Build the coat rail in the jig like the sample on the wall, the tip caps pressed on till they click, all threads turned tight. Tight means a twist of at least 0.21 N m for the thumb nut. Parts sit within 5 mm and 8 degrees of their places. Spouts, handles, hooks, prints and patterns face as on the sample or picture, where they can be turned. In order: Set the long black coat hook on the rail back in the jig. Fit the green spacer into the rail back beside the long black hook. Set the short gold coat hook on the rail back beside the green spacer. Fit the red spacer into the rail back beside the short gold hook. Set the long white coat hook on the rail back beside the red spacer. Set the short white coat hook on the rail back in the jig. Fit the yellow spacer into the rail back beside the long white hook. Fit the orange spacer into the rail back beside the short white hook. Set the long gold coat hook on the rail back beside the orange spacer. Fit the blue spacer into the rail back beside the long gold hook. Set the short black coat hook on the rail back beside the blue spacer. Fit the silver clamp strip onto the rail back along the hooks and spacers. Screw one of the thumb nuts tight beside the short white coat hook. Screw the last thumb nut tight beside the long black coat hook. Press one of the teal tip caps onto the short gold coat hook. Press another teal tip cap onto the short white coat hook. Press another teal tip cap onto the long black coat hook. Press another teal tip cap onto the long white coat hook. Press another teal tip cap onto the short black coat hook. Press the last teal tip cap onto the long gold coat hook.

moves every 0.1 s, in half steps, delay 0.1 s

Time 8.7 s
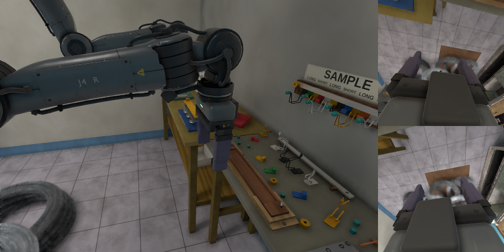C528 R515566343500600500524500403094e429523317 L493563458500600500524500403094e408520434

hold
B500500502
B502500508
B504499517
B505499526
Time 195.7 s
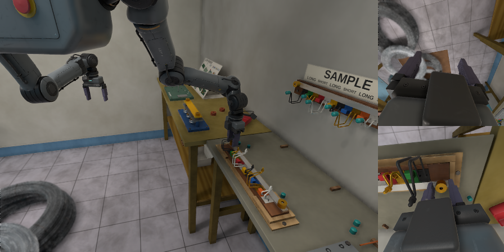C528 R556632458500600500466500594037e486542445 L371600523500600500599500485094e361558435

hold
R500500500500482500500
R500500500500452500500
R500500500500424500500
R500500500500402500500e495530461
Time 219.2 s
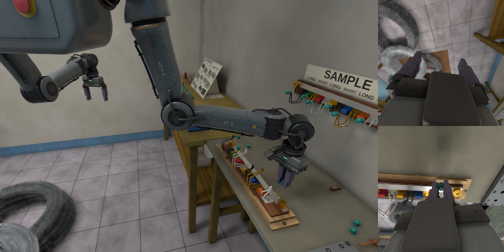C528 R581622380501600500548499412015e491561389 L371600523500600500599500485094e361558435

R437470468
R453488475
R474502488499500502500
R491504495499500502500
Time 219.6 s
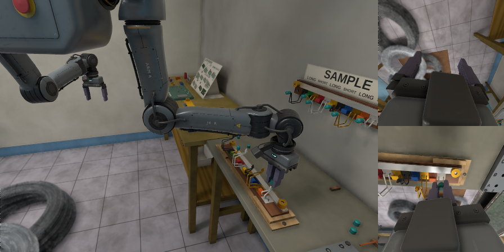C528 R571619375501600500548499412015e481562388 L371600523500600500599500485094e361558435

hold
hold
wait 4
R500506500
R498512499
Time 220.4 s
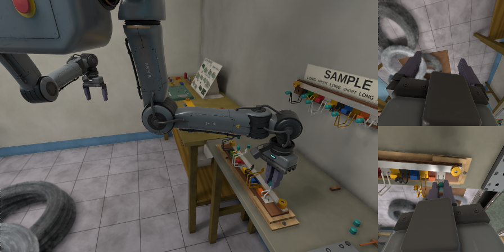C528 R571619375500600500548500412015e481562388 L371600523500600500599500485094e361558435

R498514499
R498514499
R497516501
R493518502
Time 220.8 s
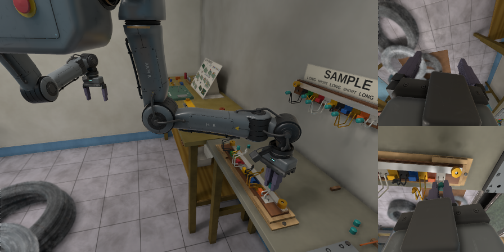C528 R571622375500600500548499412015e481562389 L371600523500600500599500485094e361558435

R491518501
R489522501
hold
R489520503
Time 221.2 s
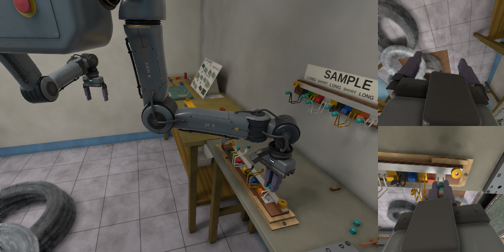C528 R571623375501600499548499412015e481562389 L372600523500600500599500485094e361557435

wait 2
R491512501
R496506501
R497502501
R500496500
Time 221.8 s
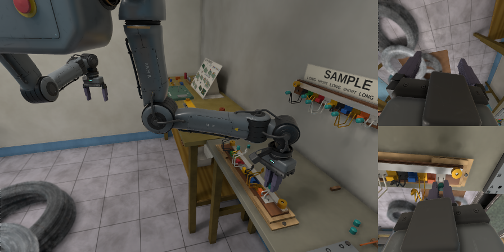C528 R571623375501600500548499412015e481562389 L371600523500600500599500485094e361558435

hold
hold
R502496501499500502500
hold
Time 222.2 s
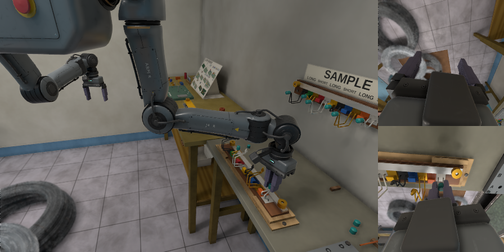C528 R571623375500600500548499412015e482562388 L371600523500600500599500485094e361558435

hold
R500496500500500500511
hold
hold
hold
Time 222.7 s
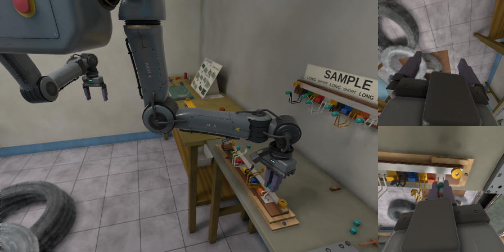C528 R571623375500600499548500412016e482562388 L371600523500600500599500485094e361558435

hold
hold
R500500500
R500488500
R499472502
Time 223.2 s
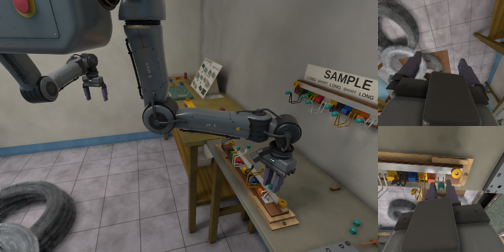C528 R571622375499600499548500412026e482562388 L371600523500600500599500485094e361558435

R500452515500502500500
R500442534503504499500
R498452566503506497500
R498470596505508497500e496500501
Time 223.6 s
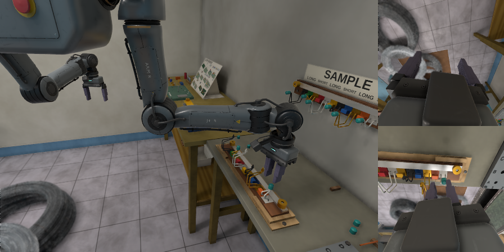C528 R571611380501600500546500411026e480562388 L371600523500600500599500485094e361558435

R498490615505508497500e502500507
R504504623503508497500
R506516628503506497500
R509524626503500497500
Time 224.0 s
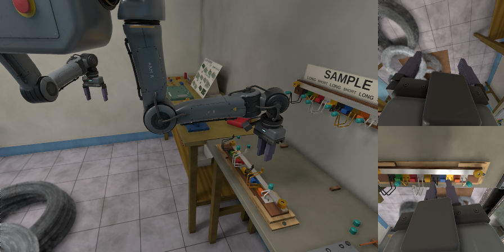C528 R571610406503600503541501409026e482562390 L371600523500600500599500485094e361558435

R511528625504498495500
R515532622504496495500
R515536620501494496500
R515538620501494496500
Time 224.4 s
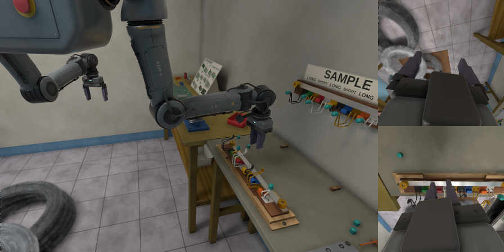C528 R574617433506600504542501409026e489561399 L371600523500600500599500485094e361558435

R517544614501494496500
R515550607501492496500
R513552586
R511550560501496498500
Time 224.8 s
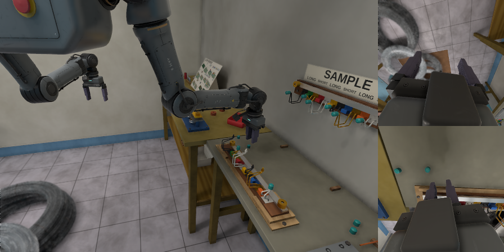C528 R577627458508600504547500412026e497556413 L371600523500600500599500485094e361558435

R506540533
R504528514
R501514504
R502504501
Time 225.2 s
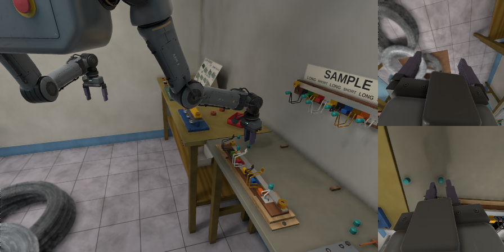C528 R579635464509600505548500412026e501553417 L371600523500600500599500485094e361558435

hold
hold
hold
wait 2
R500514500501500498500
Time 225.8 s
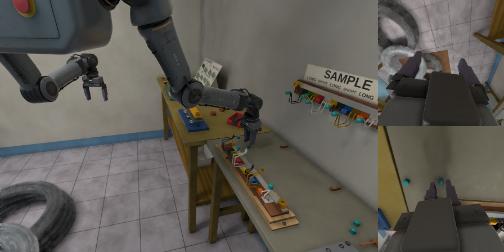C528 R579635464509600505548500412026e501553418 L371600523500600500599500485094e361558435

R502526501
R502528501
R503524503500500500474
R501514503
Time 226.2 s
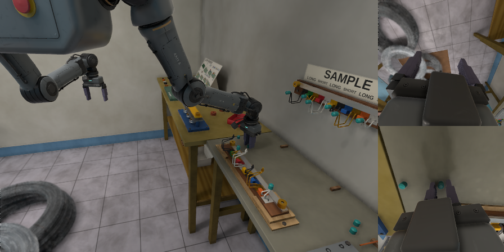C528 R579641465509599505548500412026e503552419 L371600523500600500599500485094e361558435

R500504500
hold
hold
hold
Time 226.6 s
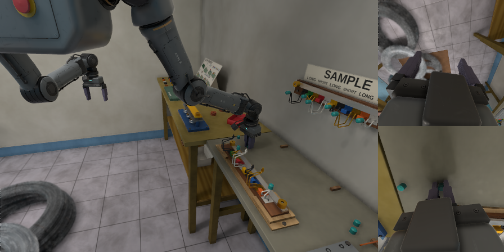C528 R579641465509599505548500412015e503552419 L371600523500600500599500485094e361558435

R500498500
R500488500
R498474499
R490452493
R476432484
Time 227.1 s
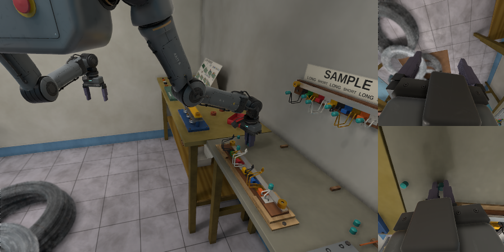C528 R579635464509599505548500412015e500554417 L371600523500600500599500485094e361558435

R455422469500500500500
R436420457
R427428450500500500500
R427440450
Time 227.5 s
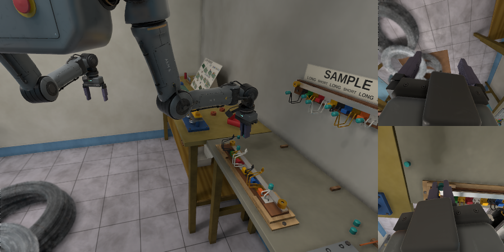C528 R566618456510599505548500412015e487560402 L371600523500600500599500485094e361558435

R436454457
R448468465
R466486475499500502500
R481500486
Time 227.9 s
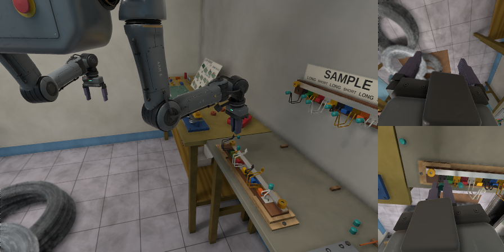C528 R555611448510599505548500412015e480562390 L371600523500600500599500485094e361557435

R491502495
R498500499
hold
hold
hold
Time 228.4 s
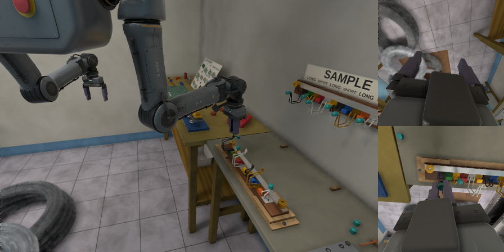C528 R554611447510599505548500412015e480562389 L371600523500600500599500485094e361558435

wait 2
R500506500
R500512500
R500514500
R500514500
R498516499
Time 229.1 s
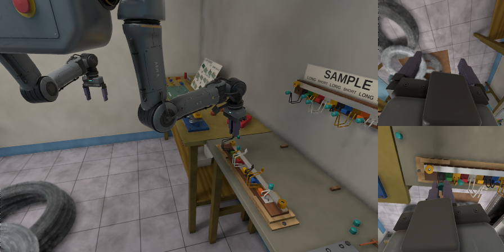C528 R554613447510599505548500412015e478562390 L371600523500600500599500485094e361558435

R495516496
R494520494
R492524493
R492522493497500501500
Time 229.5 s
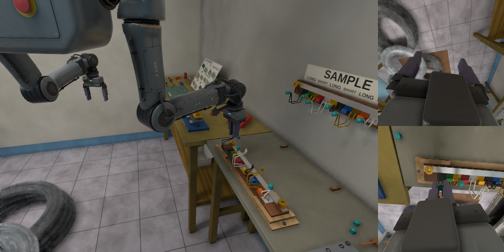C528 R554614447510599506548500412015e477562390 L371600523500600500599500485094e361557435

hold
hold
R495512496
R497506497
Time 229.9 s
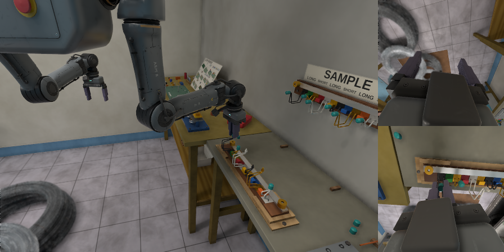C528 R554615447511599506548500412015e477562390 L372600523500600500599500485094e361558435

R499502497
R500498500
R500496500
hold
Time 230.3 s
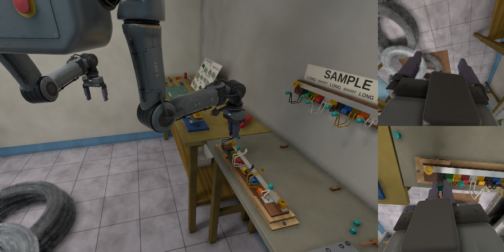C528 R554615447510599505548500412015e478562390 L371600523500600500599500485094e361558435

hold
hold
R502496501500500500511
hold
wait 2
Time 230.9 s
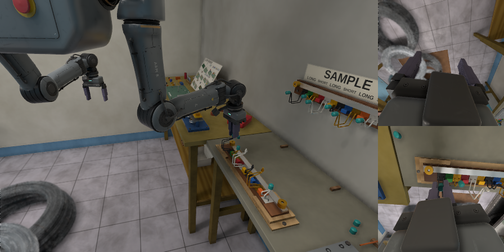C528 R554615447510599505548500412022e478562390 L371600523500600500599500485094e361558435

hold
hold
R498496499
R498484499
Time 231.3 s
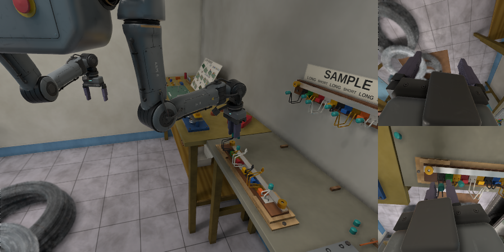C528 R554614447510599505548500412026e479562390 L371600523500600500599500485094e361558435

R499476504
R498472514500498500500
R501476536503492499500
R507488565505486497500
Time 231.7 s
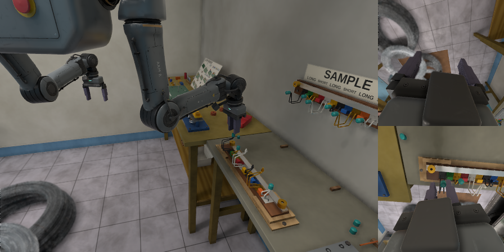C528 R554608451510599506551500414026e482562390 L371600523500600500599500485094e361558435

R519498588507484498500
R536508599506482495500
R545520598504480493500
R547536590504480493500
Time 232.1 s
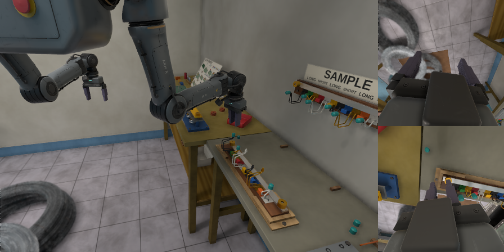C528 R561610471512599511562501422026e488560405 L371600523500600500599500485094e361558435

R544556574504484493500
R539576558502490494500
R527582540501494496500
R518574524
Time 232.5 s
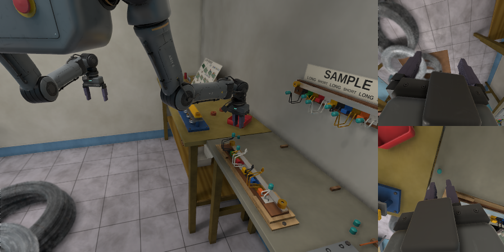C528 R569625485514598514569500427026e494554420 L371600523500600500599500485094e361558435

R510558514503498499500
R506538506
R503520503
R500508500
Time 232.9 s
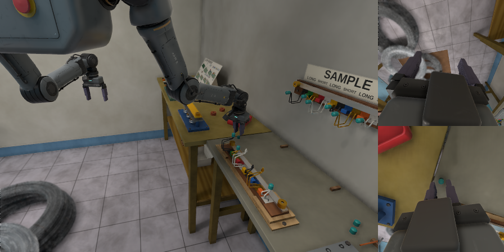C528 R571634487515598515569500428026e498552424 L371600523500600500599500485094e361558435

hold
hold
hold
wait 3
R502516501498500499500
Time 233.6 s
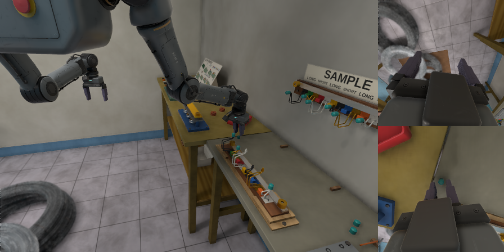C528 R571634487515598515569500428026e497552423 L371600523500600500599500485094e361558435

R505528504
R506530506
R506524506500500500474
R501514503
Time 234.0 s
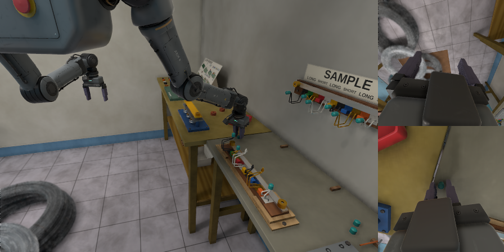C528 R572641488515598514569500428026e502549426 L371600523500600500599500485094e361558435

hold
hold
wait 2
R501498498
R501488498
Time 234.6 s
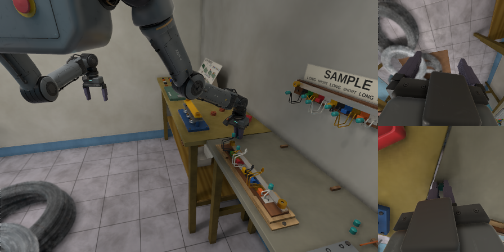C528 R572641488515598514569500428015e502549426 L371600523500600500599500485094e361558435

R500474494
R497456470
R493442441
R492442412
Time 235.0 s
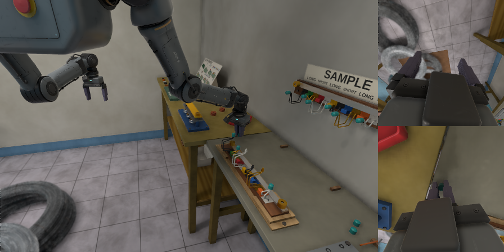C528 R571633484515598514569500428015e495555419 L371600523500600500599500485094e361557435

R491444395
R489450386
R489454381
R485456380498500499500
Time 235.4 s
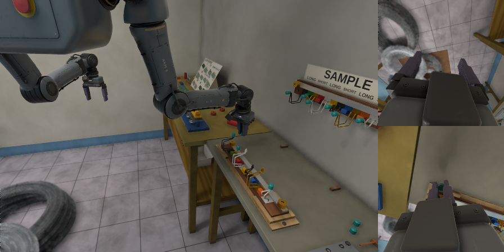C528 R569621460515598514569500428015e483561403 L371600523500600500599500485094e361557435

R482460381
R478466382
R476470388
R476478402
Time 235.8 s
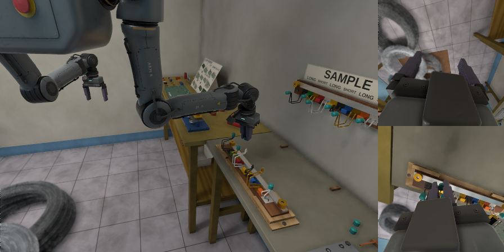C528 R565612434516598514569499428015e469562396 L371600523500600500599500485094e361558435

R479486425
R486496450
R492504470
R498504487
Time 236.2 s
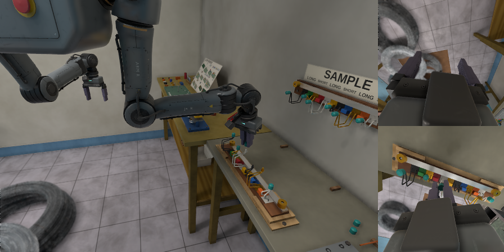C528 R561610420515598514569499428015e463561398 L371600523500600500599500485094e361558435

hold
R500500500
R500500500502500501500
hold
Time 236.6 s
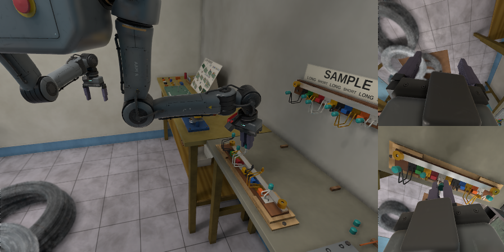C528 R561610419515598514569499428015e463561398 L371600523500600500599500485094e361558435

hold
hold
hold
hold
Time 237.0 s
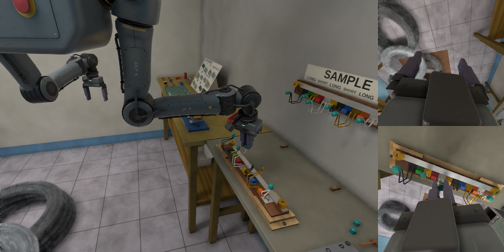C528 R561610419515598514569500428015e463561399 L371600523500600500599500485094e361558435

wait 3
R501506498
R501510498
R501514498
R500516500
